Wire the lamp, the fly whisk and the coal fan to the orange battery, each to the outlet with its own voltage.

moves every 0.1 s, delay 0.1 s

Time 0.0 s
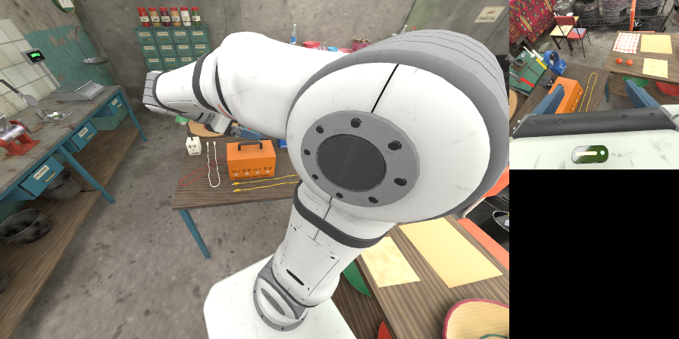C545 R498570363570556544549508413110e522517274

hold
B504500500
B513500500
B525500500
B535500500
B539500500
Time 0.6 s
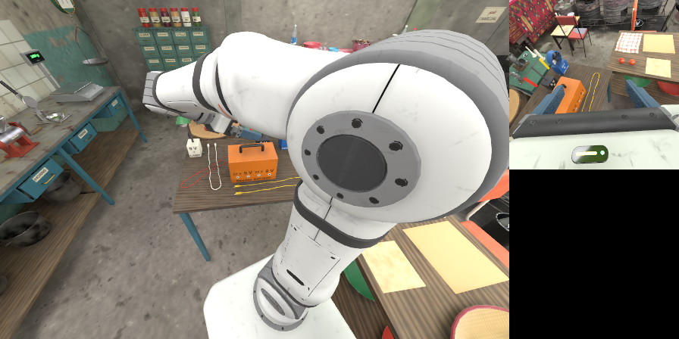C545 R498570363570556544549508413110e523517272

B538500500
B533500501
B523500501
B511500501
hold
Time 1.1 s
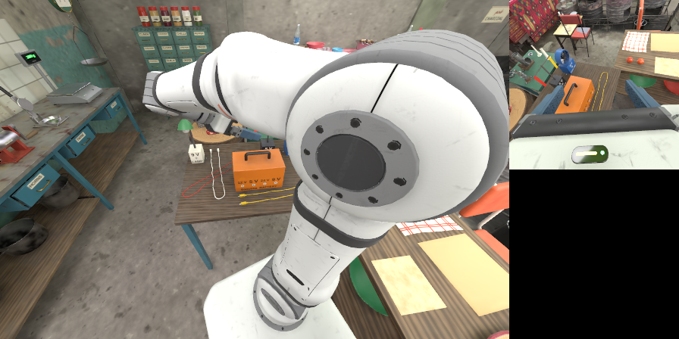C545 R498570363570556544549507413110e523517273

hold
hold
hold
hold
hold
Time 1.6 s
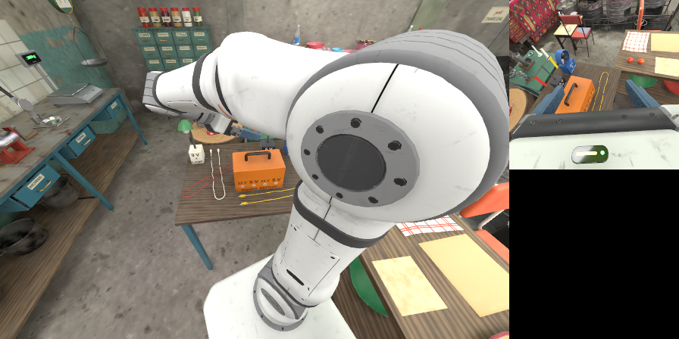C545 R498570363570556544549508413110e522517274

hold
R500506500499502501497 B500500500
R501513498498504503494
R502523498496508506500
R504530497495512508491
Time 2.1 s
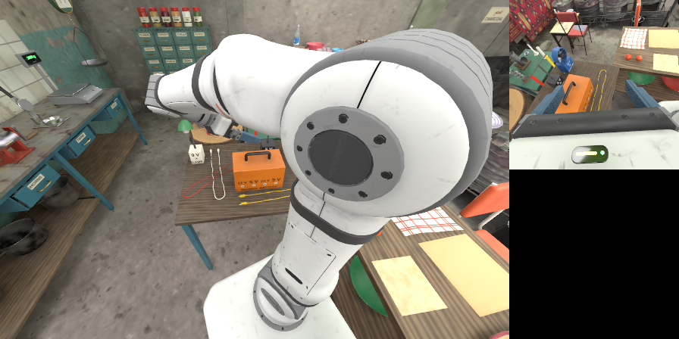C545 R499573362570559540545507411106e521517275

R504532496495515508500
R503531496495517508500
R503528496496518507500
R503526496497519506495
R503523496497519505500
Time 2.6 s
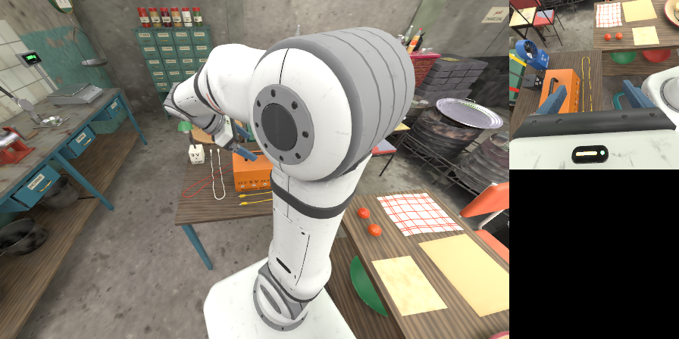C545 R500589360569571515517504401097e515517282

R503521497498519505497
R503520497498519504500
R503519498498519503497
R502518498498519502500
R502518498499520502500
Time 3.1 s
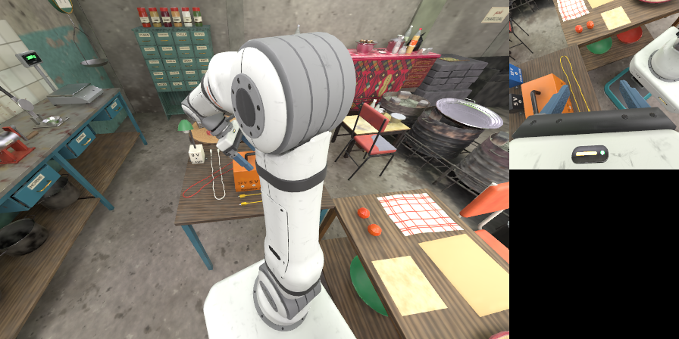C545 R502600359564576488481500402090e510519292

R502517498499520502500
R502517498499520502495
R501518498498519502500
R500518498498519502497
R500518498499519502500
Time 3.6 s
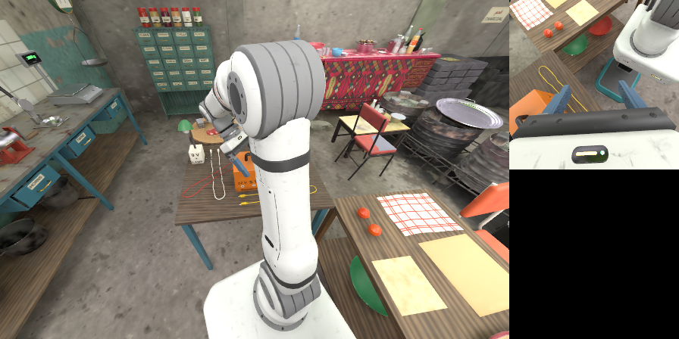C545 R502609358553577465448497415082e507522303

R500518498499520502497
R499518498498520503500
R498518499498519503497
R498517499499519502500
R498517499499519502497
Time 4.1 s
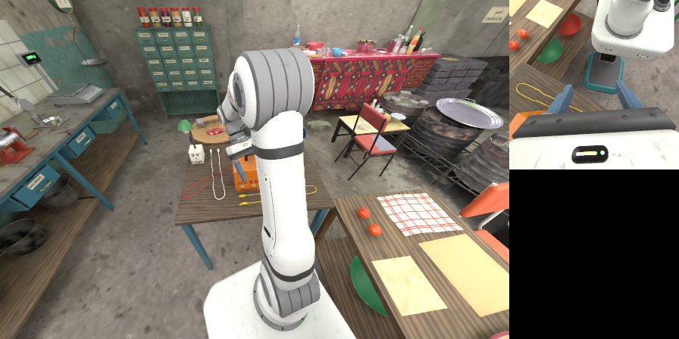C545 R502619357534578447422492438076e507525312

R498517500498520502500
R498517501498520502500
R497516501499519502500
R497516500499519503495
R497516501498520503500
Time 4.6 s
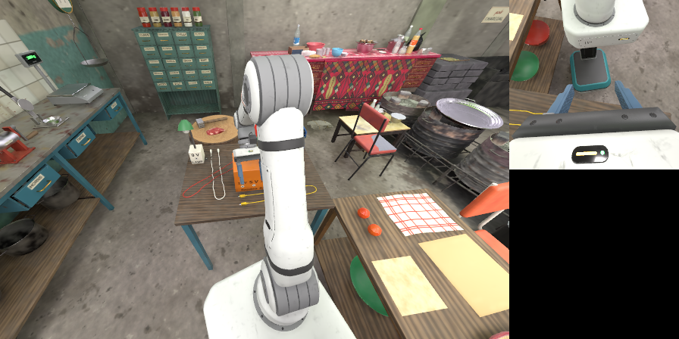C545 R500628357510577437405488470069e510528320

R498517502498520502497
R497516503498519501500
R497516503498519502497
R498516504498520502500
R499516504498520501497
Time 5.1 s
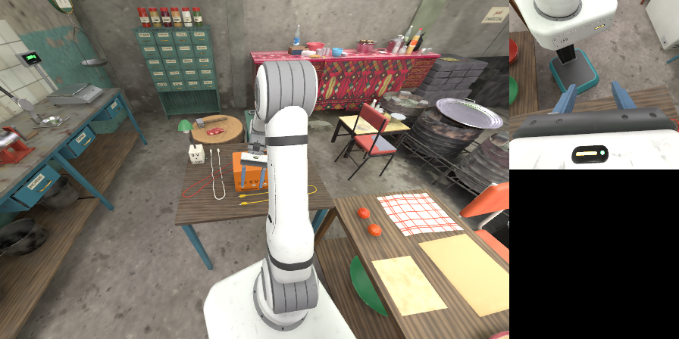C545 R499636358484574435401484505062e515532327

R498515504498519501500
R498515505498519502500
R498515506498520502500
R499515506498520501495
R498514506498519501500
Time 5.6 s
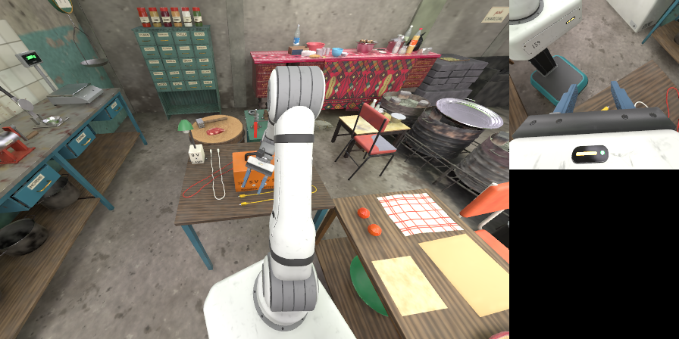C545 R498645361460571442410483541055e520535332

R498515506498519501497
R499515507498520502500
R499514507497520502497
R500514508497519501500
R500514509497519501497
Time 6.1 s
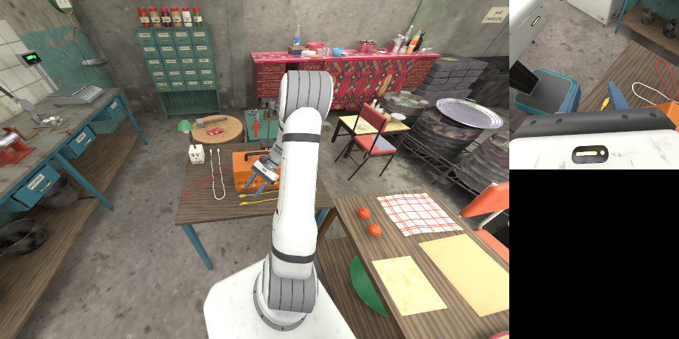C545 R497652364440567456431484570048e526538336

R500514508498520501500
R500514509497520501500
R501513509497519501500
R501513510497519501495
R502514509497520501500
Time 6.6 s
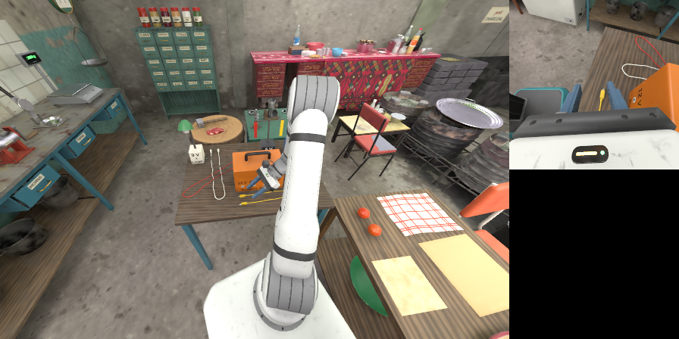C545 R497660369427564476459487590041e532541339

R503514509497520501497
R503513510497519500500
R503513510496519500497
R504513509496520501500
R505513510496520501500
